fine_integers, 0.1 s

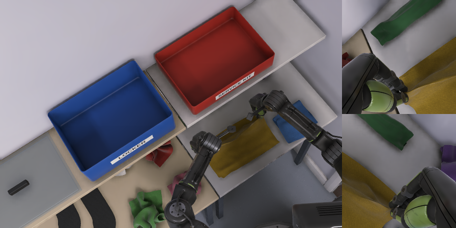R 552 -229 76, -28 0 -96, 96 -1 -28, 0, tips 14 39 124, 22 49 125, 3 49 126, -13 47 121, -28 49 109. L 553 24 76, -28 0 -96, -96 1 28, 0, tips 15 -40 125, 20 -53 126, 4 -50 125, -13 -47 121, -27 -49 109. Base. Camera 50 321 1932, 36 -13 -92, -55 -83 -10
55229,-22931,7609,-20816,-20605,2899,0,1359,3920,12424,2235,4889,12523,296,4877,12560,-1301,4728,12121,-2761,4868,10939,55316,2434,7569,20603,-20801,-2956,0,1472,-3959,12538,2015,-5272,12630,415,-4968,12483,-1252,-4680,12144,-2747,-4883,10901,0,0,0

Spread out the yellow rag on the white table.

55170,-22977,7160,-20996,-20602,2730,0,1847,6806,11079,1922,3339,11834,456,4046,12124,-1297,4749,12160,-2761,4939,10937,55284,2475,7234,20738,-20940,-2700,0,1908,-7219,10985,1936,-3205,11717,468,-4372,12169,-1247,-4745,12115,-2720,-4896,10887,-11,-1,0
